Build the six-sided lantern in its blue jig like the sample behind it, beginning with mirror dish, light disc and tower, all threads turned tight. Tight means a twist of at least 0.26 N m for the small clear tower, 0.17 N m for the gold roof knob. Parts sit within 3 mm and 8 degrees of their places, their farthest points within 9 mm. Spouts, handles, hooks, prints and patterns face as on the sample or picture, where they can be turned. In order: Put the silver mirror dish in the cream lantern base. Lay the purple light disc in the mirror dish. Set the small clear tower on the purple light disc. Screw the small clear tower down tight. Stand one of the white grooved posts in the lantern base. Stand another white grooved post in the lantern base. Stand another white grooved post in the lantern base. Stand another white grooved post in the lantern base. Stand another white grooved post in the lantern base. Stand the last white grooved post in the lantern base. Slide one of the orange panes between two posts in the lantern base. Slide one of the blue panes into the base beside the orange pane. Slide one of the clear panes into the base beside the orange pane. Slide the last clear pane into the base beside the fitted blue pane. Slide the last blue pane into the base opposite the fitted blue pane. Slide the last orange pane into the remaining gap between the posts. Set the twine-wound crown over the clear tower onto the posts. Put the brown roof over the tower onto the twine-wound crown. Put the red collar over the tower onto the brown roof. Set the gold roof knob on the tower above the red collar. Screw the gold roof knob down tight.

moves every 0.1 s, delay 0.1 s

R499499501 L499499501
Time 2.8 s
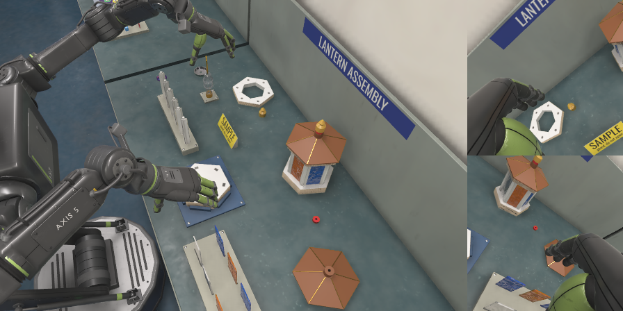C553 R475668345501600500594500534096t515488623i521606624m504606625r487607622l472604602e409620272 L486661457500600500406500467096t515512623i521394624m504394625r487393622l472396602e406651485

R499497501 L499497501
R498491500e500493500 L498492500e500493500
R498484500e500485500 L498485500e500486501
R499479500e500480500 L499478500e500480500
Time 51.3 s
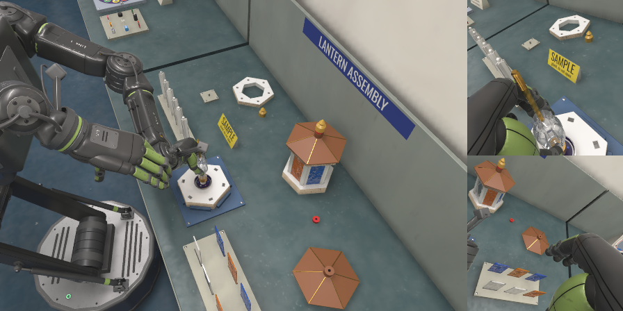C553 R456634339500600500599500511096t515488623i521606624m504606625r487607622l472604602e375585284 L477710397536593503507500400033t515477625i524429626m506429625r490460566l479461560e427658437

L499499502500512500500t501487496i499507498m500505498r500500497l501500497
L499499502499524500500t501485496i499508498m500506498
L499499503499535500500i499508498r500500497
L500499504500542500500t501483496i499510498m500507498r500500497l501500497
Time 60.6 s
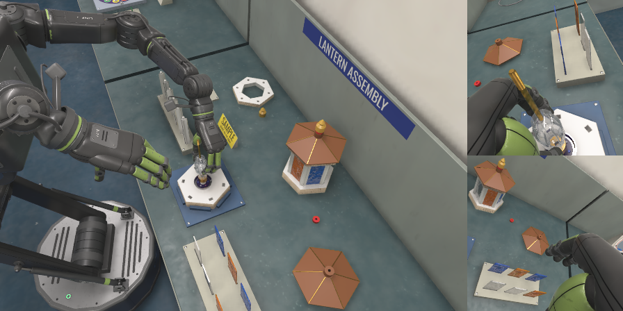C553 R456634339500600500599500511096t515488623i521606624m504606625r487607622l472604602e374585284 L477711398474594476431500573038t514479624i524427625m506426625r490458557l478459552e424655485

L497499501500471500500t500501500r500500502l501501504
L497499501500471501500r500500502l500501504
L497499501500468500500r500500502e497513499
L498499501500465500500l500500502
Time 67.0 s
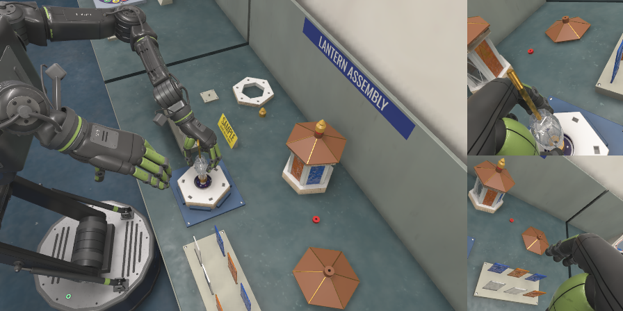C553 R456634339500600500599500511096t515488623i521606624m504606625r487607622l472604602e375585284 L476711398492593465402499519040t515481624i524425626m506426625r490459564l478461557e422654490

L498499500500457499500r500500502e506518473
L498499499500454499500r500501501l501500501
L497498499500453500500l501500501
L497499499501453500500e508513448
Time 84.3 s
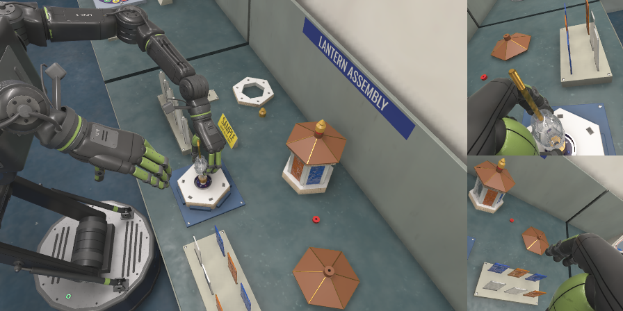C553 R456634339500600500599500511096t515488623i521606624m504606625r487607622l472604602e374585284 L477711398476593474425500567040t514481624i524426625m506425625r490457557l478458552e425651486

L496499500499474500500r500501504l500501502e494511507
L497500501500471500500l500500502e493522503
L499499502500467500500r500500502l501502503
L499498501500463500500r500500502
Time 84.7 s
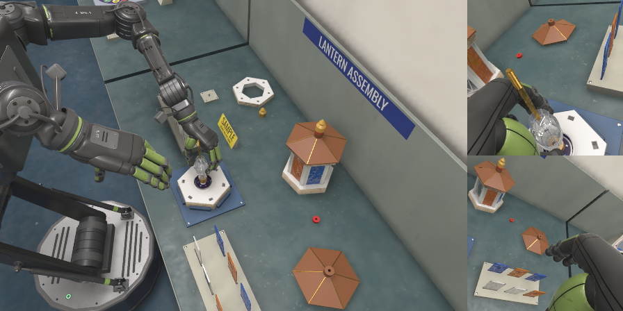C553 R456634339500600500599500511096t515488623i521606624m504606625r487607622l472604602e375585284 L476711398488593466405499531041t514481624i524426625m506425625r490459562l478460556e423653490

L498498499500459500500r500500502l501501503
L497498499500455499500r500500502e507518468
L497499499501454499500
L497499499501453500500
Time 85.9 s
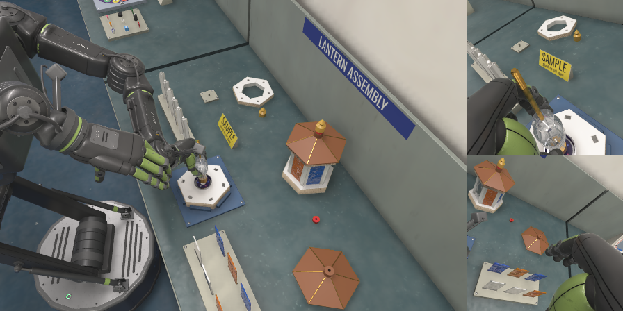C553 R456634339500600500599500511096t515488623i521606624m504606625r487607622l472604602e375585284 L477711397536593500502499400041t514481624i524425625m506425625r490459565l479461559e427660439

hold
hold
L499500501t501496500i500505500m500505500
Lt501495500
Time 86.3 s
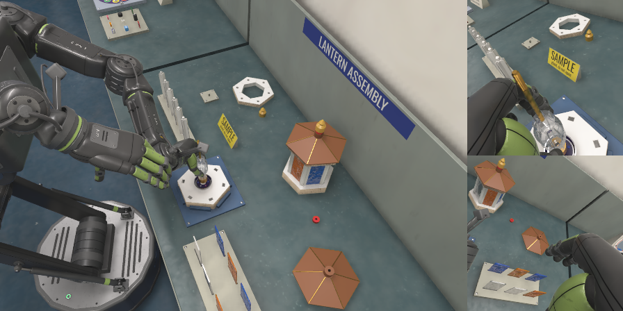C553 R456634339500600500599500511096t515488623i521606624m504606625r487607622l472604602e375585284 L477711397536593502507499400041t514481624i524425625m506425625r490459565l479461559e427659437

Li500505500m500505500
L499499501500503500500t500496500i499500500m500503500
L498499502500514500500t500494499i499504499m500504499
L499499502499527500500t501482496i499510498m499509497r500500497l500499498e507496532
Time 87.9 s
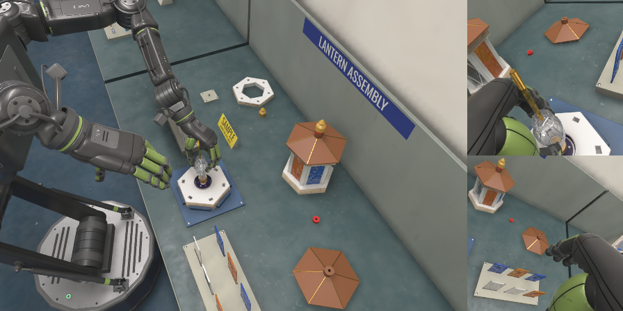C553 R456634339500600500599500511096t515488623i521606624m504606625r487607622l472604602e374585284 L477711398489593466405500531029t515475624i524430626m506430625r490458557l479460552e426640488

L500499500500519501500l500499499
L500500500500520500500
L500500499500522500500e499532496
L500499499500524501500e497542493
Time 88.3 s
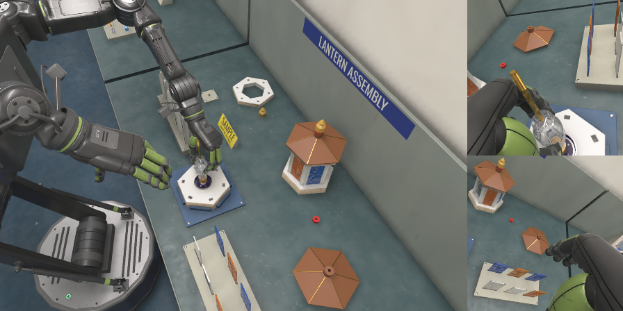C553 R456634339500600500599500511096t515488623i521606624m504606625r487607622l472604602e374585284 L477711398480593471418500557029t515475624i524431626m506431625r490457556l478458551e427639486

L499499499500524501500t500490498i499506499m500505499e499538486
L499500499500525500500t500491498
L499500499500528500500t500492498
L499500499499528500500
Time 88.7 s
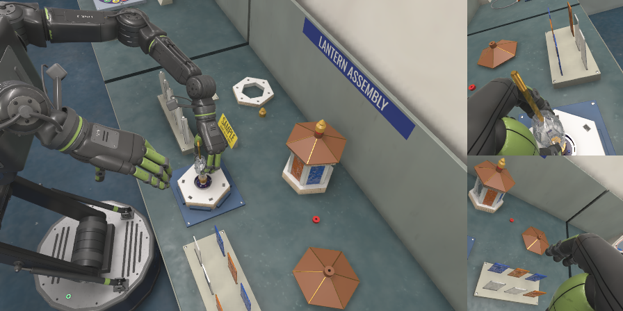C553 R456634339500600500599500511096t515488623i521606624m504606625r487607622l472604602e374585284 L478711398470593480444500583029t515475624i524431626m506431626r490457556l478458551e426653481

L498499500499517500500t500493499i499505499m501504499
hold
Lt501491499
Lt501492499
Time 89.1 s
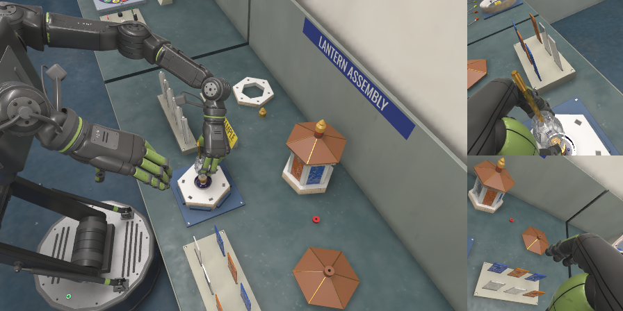C553 R456634339500600500599500511096t515488623i521606624m504606625r487607622l472604602e374585284 L478711398466593487467501594030t514476624i524431626m506431625r490457556l478458551e428655471

Lt501495499i500503499m500503499
Lt500499500i500501500m500501500
L498500501501497500500t500502500i500499500m500499500
L498500501501487500500t500504500i500497500m500497500
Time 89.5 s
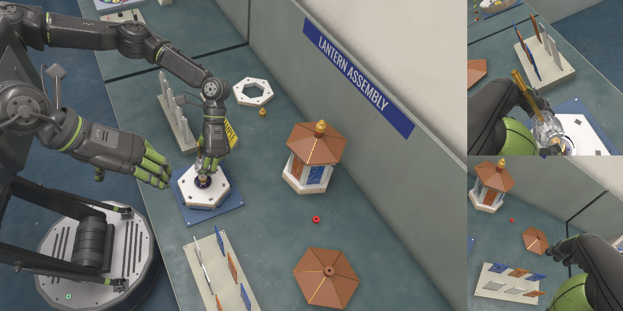C553 R456634339500600500599500511096t515488623i521606624m504606625r487607622l472604602e374585284 L478711398466593487467501594031t514476624i524430626m506430626r490457556l478458551e428655471

L498500502500477499500t500505500i500494500m500495500
L498499503500472499500t501504500i500495500m500495500r500503503l500501501e493489531
L498498503500471500500t501502500i500498500m500498500r500502506l501502505
L498498502500472500500r500501505l500501504
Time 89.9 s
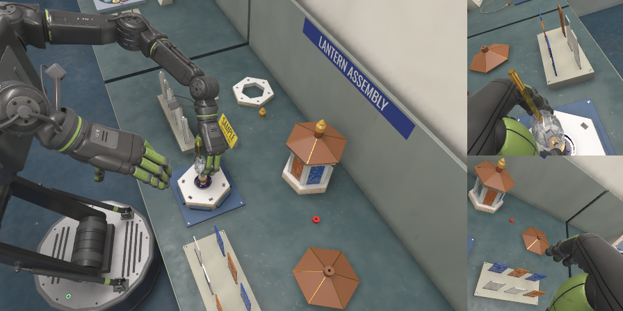C553 R456634339500600500599500511096t515488623i521606624m504606625r487607622l472604602e374585284 L478711398471593479441500581041t514481624i524425626m506425626r490458556l478459551e426653482

L497498501500473500500r500500503l501501506
L496499500500474500500r500500502e498485509
L496499500499475500500r500500502l501501504e496503507
L497499501499474500500r500500502l500500502e494518505
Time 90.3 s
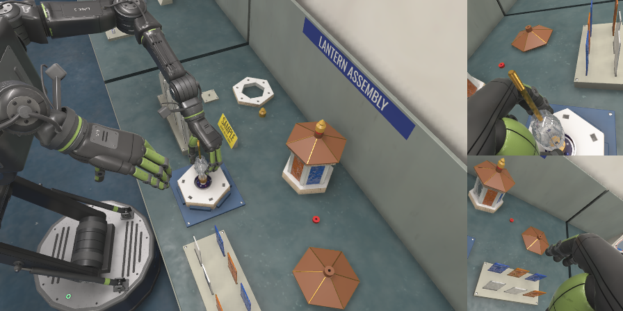C553 R456634339500600500599500511096t515488623i521606624m504606625r487607622l472604602e374585284 L477711398481593470414499551042t515482624i524425626m506425626r490460562l479461558e425645488

L498499502500469500500r500500502l500500501
L499499501500465500500r500500502
L498498500500461499500
L498498500500456499500e506519473
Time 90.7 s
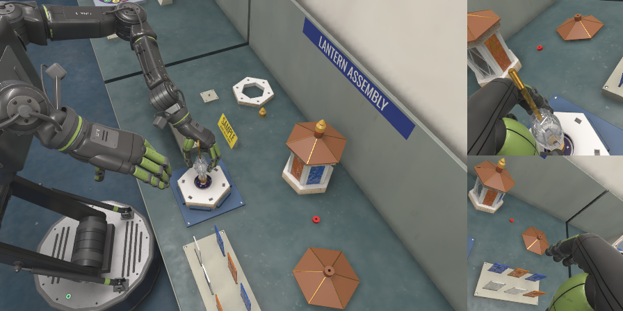C553 R456634339500600500599500511096t515488623i521606624m504606625r487607622l472604602e375585284 L476711398496593464400499509042t515482624i524425626m506425626r490460565l479461559e423653488

L497499499500453500500
L497499498501453500500e510515452
L497499498501453500500
L497499498501454500500e504513444
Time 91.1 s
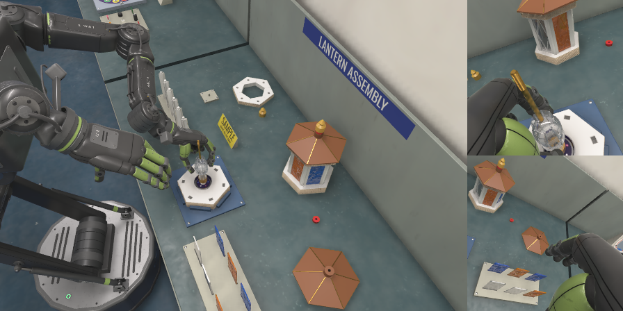C553 R456634339500600500599500511096t515488623i521606624m504606625r487607622l472604602e375585284 L477711398520593469417499444042t515482624i524425626m506425626r490460565l479461559e426661473

L497500498501454501500e502506443
L497500498501453501500e501496443
L497499498501458500500e499492448
L498498499500466500500e500485458
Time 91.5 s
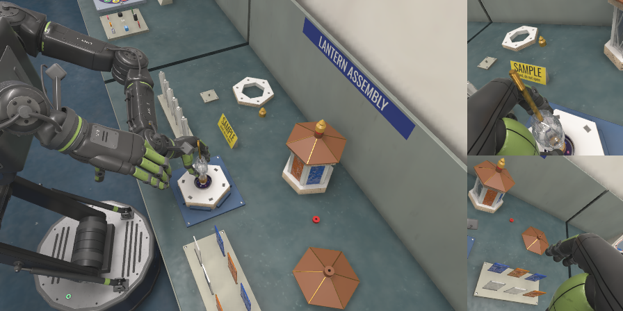C553 R456634339500600500599500511096t515488623i521606624m504606625r487607622l472604602e375585284 L477711397534593489473499404042t515482624i524425626m506425626r490460565l479461559e427664449

L499498500500479500500
L499498501500491500500e500492488
hold
hold
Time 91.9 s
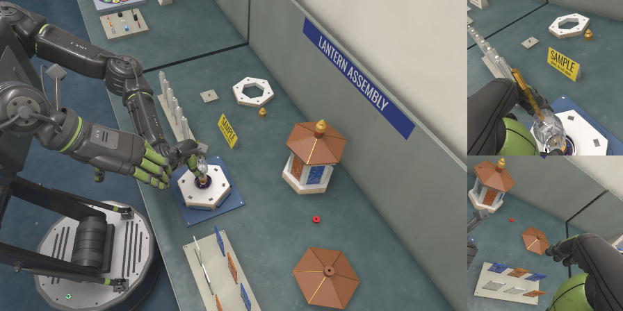C553 R456634339500600500599500511096t515488623i521606624m504606625r487607622l472604602e375585284 L477711397536593502508499400042t515482624i524425626m506425626r490460565l479461559e427659437

Lt500498500i500503500m500502500
Lt500495500i500506500m500506500
L499499500500501500500t500495500i500506500
Lt500495500m500504500
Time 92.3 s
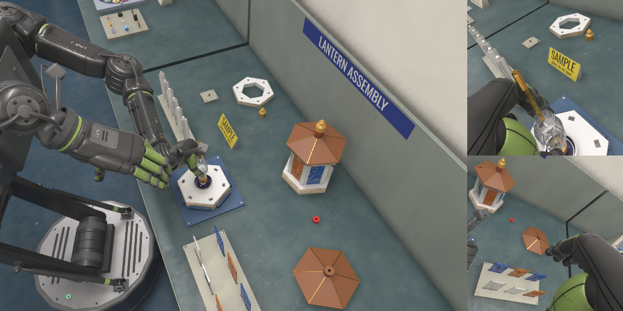C553 R456634339500600500599500511096t515488623i521606624m504606625r487607622l472604602e375585284 L477711397535593502507499400037t515480624i524428626m506428626r490460565l479461559e427659437

L499499501500502500500t501497499i499503499m500502499
L499499502500512500500t501491498i499506498m500505498r500500498l500500498
L500499502499524499500t501484496i499509498m500508497r500500497
L500499503499535499500t501484496i499510498m500508497l501500497e507494541
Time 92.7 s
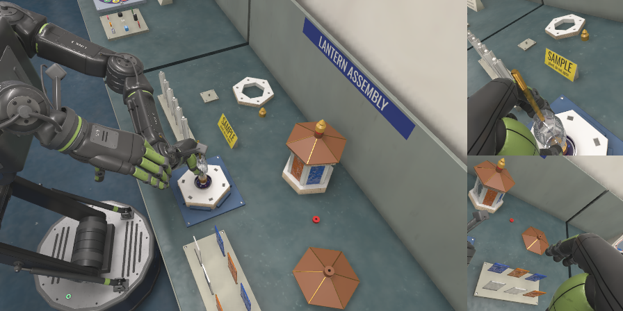C553 R456634339500600500599500511096t515488623i521606624m504606625r487607622l472604602e375585284 L477711397535594500499500400031t515476624i524430625m506430625r490460565l479461559e427659440

L500499504500542500500t501484496m500508497r500500497
L500499503500546500500r500500497l501499498
L500499503500546500500t501488497i499508498m500506498l500500498e499486552
L501499502500546501500t500491498i499506499m500504499r500500497l500500498
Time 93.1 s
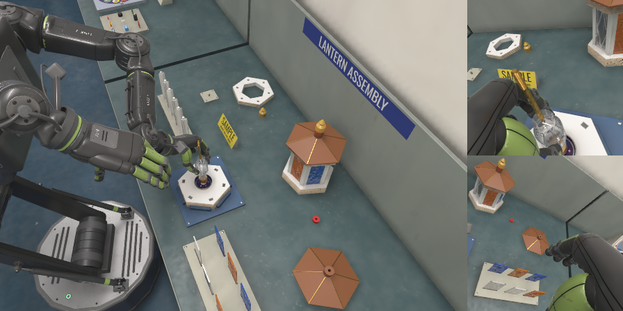C553 R456634339500600500599500511096t515488623i521606624m504606625r487607622l472604602e375585284 L477711398529593479442500418029t515475624i524431626m506431625r491460561l479461556e430656461

L501499502500546501500t500492498l500500498e493483547
L501499501499546500500r499499497l500499498
L501499501499546500500l500499498e491482534
L500499500499543501500t500490498
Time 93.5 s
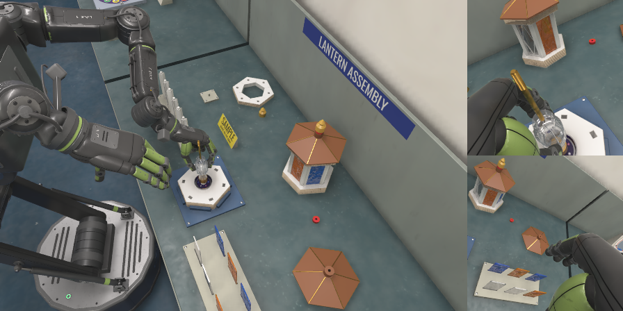C553 R456634339500600500599500511096t515488623i521606624m504606625r487607622l472604602e375585284 L477711398509593465403499474030t515476624i523430626m506431625r490460558l479460553e427649481

L500500500499539501500t500488497i500508498m500506498r500499499l500499499
L500500499499533500500t500487497i500509498m500507498l500499499
L499499499499526500500r500498499e504480495
L499499499500522500500i499509498
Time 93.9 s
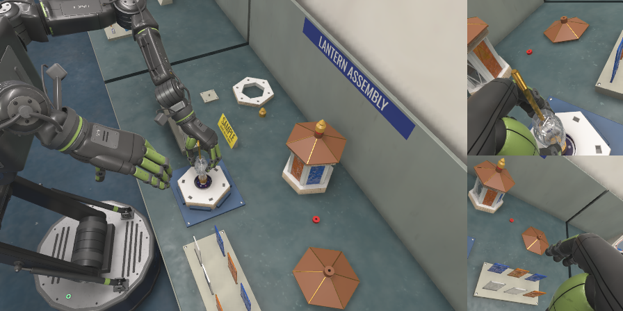C553 R456634339500600500599500511096t515488623i521606624m504606625r487607622l472604602e374585284 L477711399488593466405499532029t514475624i524430626m506430625r490458556l478459552e426640488

L500499499500520500500t502488497
L500499499500520500500e499523498
L500499499500524500500t502491498i499507498m500506498e497541496
L500499499500528500500t501492499i499506499m500504499e497545488
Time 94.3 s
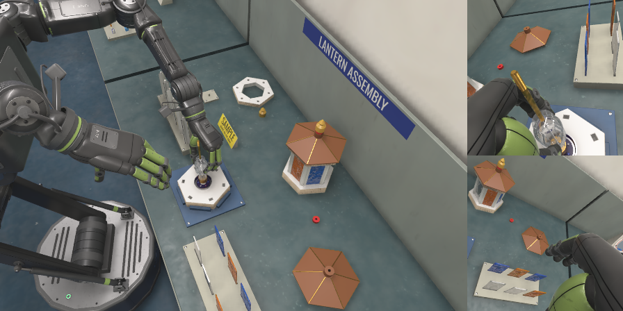C553 R456634339501600500599500511096t515488623i521606624m504606625r487607622l472604602e374585284 L477711398478593472420500560029t514475624i524431625m506431625r490457556l478458551e427641486

L499499499499530500500i499505499e500541477
L498499499499530500500
L498499498500528500500t501491498
L498499499500519500500t501490498i499506499
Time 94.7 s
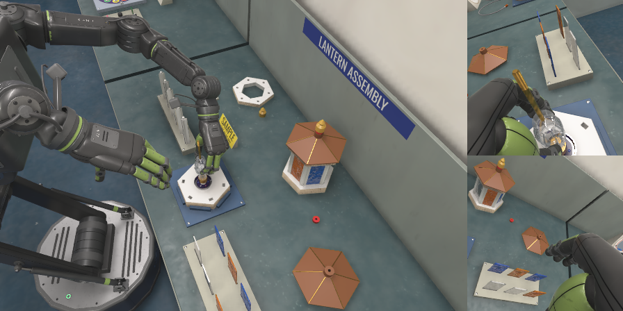C553 R456634339500600500599500511096t515488623i521606624m504606625r487607622l472604602e374585284 L478711398468593482452500588030t514476624i524431626m506431625r490457556l478458551e426657477

hold
Lt502487497i500508498m500506498
hold
Lt502490498i500507499m500505499
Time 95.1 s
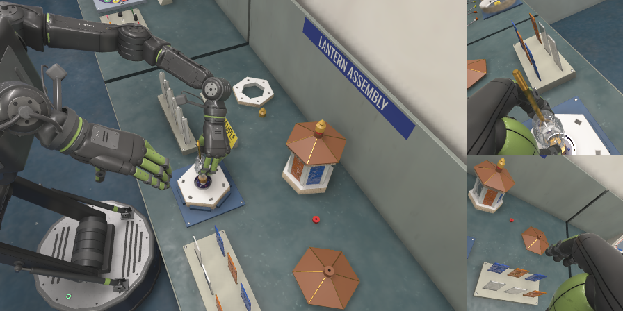C553 R456634339500600500599500511096t515488623i521606624m504606625r487607622l472604602e374585284 L478711398465593487467501594030t514476624i524431626m506431625r490457556l478458551e428657471

Lt501496500i499503500m500502500
L498499500501499499500t500501500i499499500m500499500
L497500501501491499500t500503500i499497500m500497500
L497500502501480500500t500504500i500495500m500495500
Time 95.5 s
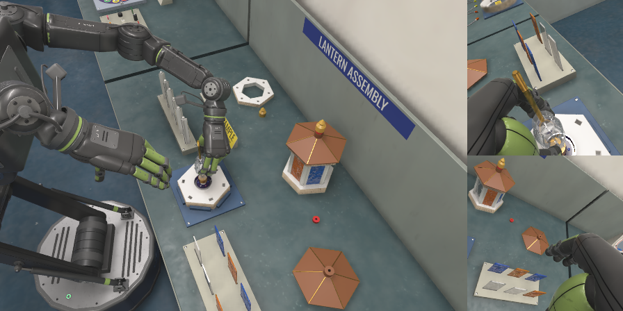C553 R456634339500600500599500511096t515488623i521606624m504606625r487607622l472604602e374585284 L478711398466593487465501594033t513478624i523430626m506430625r490457556l478458551e428657471

L498499503501473500500t501503500e492492531
L499499503500470499500i500497500r500501501l500501501
L499499502500470499500t501501500r500501502l500501504e496480523
L497499501500471500500r500502506l500501503
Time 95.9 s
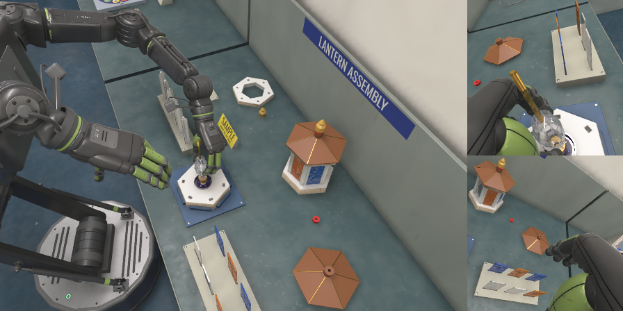C553 R456634339500600500599500511096t515488623i521606624m504606625r487607622l472604602e374585284 L477711398474593475431500572040t514481624i523425626m506426626r490458557l478459552e425654484

L497498501500473500500r500501504l501501505e497493510
L497499501499473500500r500503504l501501504
L497500501499472500500r500502503l501501504
L497499501500468500500r500501503
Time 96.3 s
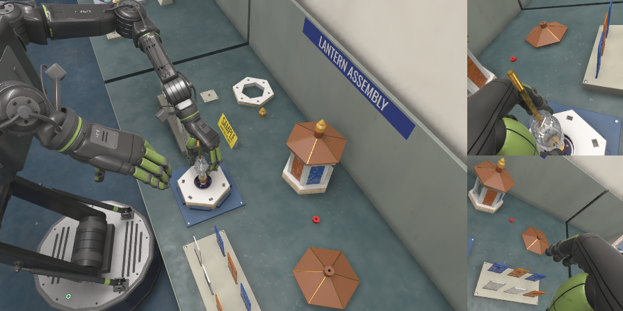C553 R456634339500600500599500511096t515488623i521606624m504606625r487607622l472604602e374585284 L477711398486593467408500539041t514481624i523425626m506425626r490461562l479461557e424650489

L498499501500464500500
L498498500500460500500l500500501
L497498499500455500500r500499501e507518470
L497498499500453499500r500499501
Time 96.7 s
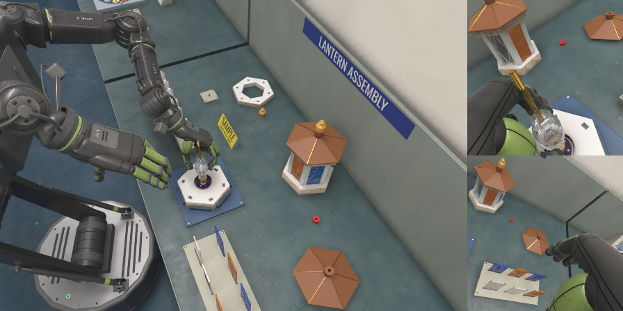C553 R456634339500600500599500511096t515488623i521606624m504606625r487607622l472604602e375585284 L476711398505593464401499484041t514481624i523425626m506425626r490461565l479461559e423657486

L498499499501453499500r500499501
L498500499501453500500e507514447
L497500499501454501500
L497499498501453501500e503502442
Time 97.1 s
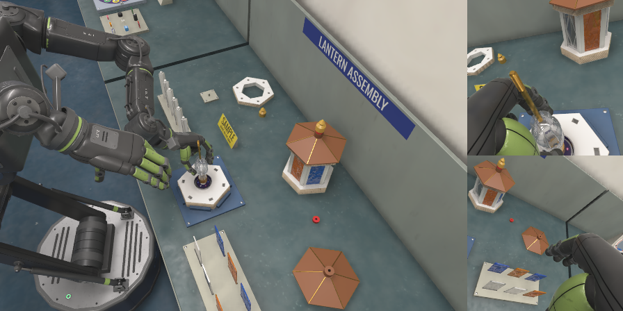C553 R456634339500600500599500511096t515488623i521606624m504606625r487607622l472604602e375585284 L477711398528593476436499424041t514481624i523425626m506425626r490460566l479461560e426664467

L497499498500453501500e504490442
L497498498501459500500e501487450
L497499499501467500500e500485459
L498498500500479500500
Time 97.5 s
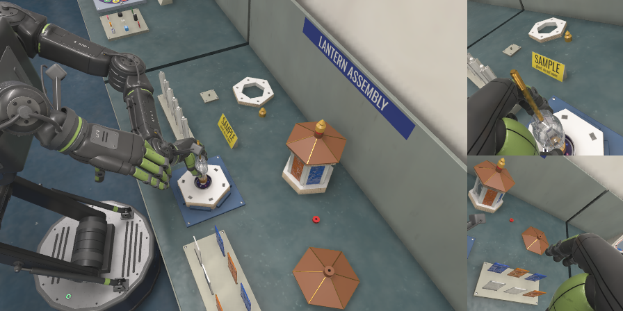C553 R456634339500600500599500511096t515488623i521606624m504606625r487607622l472604602e375585284 L477711397536593498495500400041t514481624i523425626m506425626r490460566l479461560e427663443

L499498501e500493489
hold
hold
hold
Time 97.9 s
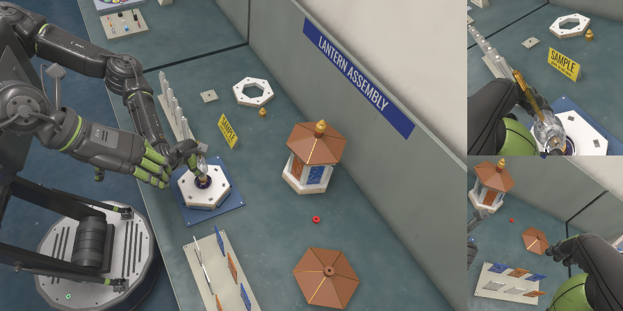C553 R456634339500600500599500511096t515488623i521606624m504606625r487607622l472604602e375585284 L477711397536593502508499400041t514481624i523425626m506425626r490460566l479461560e427659437

hold
L499499500
L499500500
hold
hold
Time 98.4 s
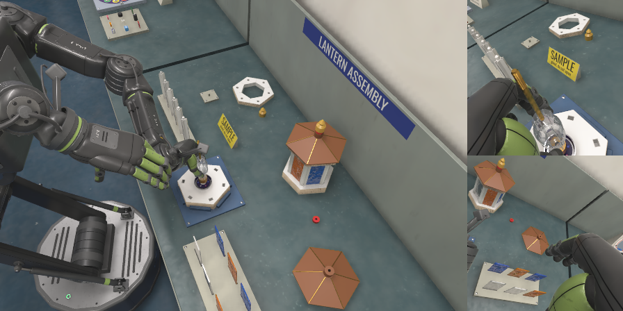C553 R456634339500600500599500511096t515488623i521606624m504606625r487607622l472604602e375585284 L477711397536593502507499400041t514481624i523425626m506425626r490460566l479461560e427659437

L499498501t501498500i500504500m500503500
Lt501495500i500507500m500506500
hold
Lt500496500i500502499m500501499
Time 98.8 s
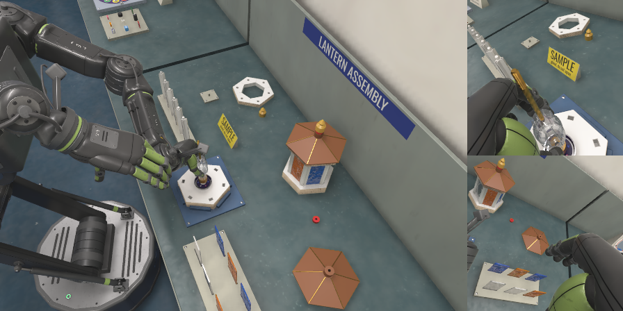C553 R456634339500600500599500511096t515488623i521606624m504606625r487607622l472604602e375585284 L477711397536593502507499400034t515478624i523429626m506429626r490460566l479461560e427659437

L499498500500501500500t500496500m500500499
L499498500500502500500t499500500i500504499m500502499
L499499501500511500500t501485496i499512497m500510497r500500499l500500499
L499499502500521500500t503470489i498520495m500518494r500500497l501500497
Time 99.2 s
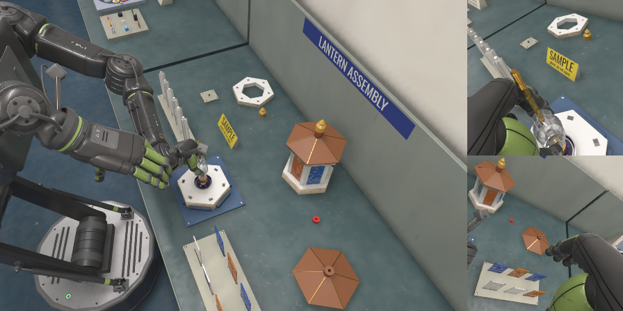C553 R456634339500600500599500511096t515488623i521606624m504606625r487607622l472604602e375585284 L477711397535593501504500400032t515476624i524429626m506429625r490460566l479461560e427659437

L499498503499531500500t505460482i497524492m499522491
L499498503499538500500r500500497l501499497e506492545
L499498503500535500500i497523492r500500497l501500497
L499498502500527500500t504463484m500519493l500500498
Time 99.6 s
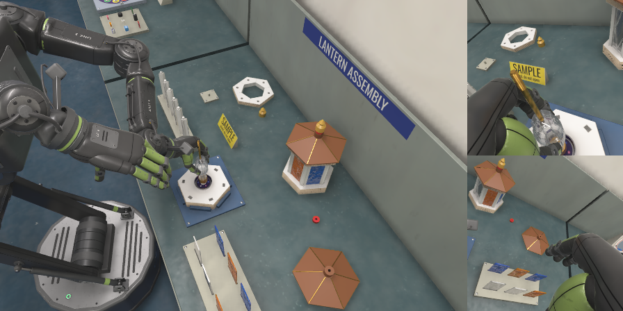C553 R456634339500600500599500511096t515488623i521606624m504606625r487607622l472604602e375585284 L477711398532593484457499410027t516474624i523431625m505432625r490460562l479460556e429658453

L499498501500514500500t503466486i498521494m501517494r500500497l500500498
Lt502470488i498519494m501515494l500500498
L498498500499501500500t502474490i498516495m500513495r500499497l500499498
Lt501478493i497514496m500512496l500499498
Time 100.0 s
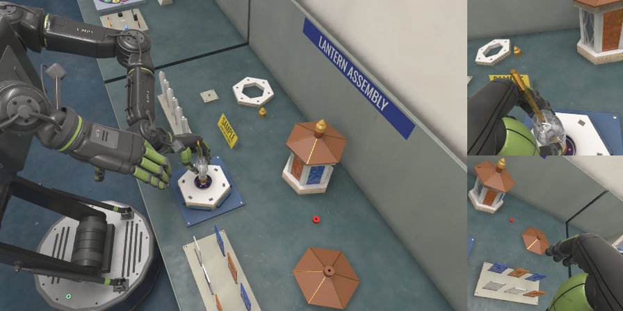C553 R456634339500600500599500511096t515488623i521606624m504606625r487607622l472604602e374585284 L477711398528594479441500419028t516474624i525432626m506431625r491460559l479460553e430656461

Lt501480494i497513497m500511497
L498498500500501500500t501481495i498512497m500510497r499499499l500499499
L499499500500510500500l500499499e501493509
L500499501499521500500t501479494i498513496m500511496r499499499
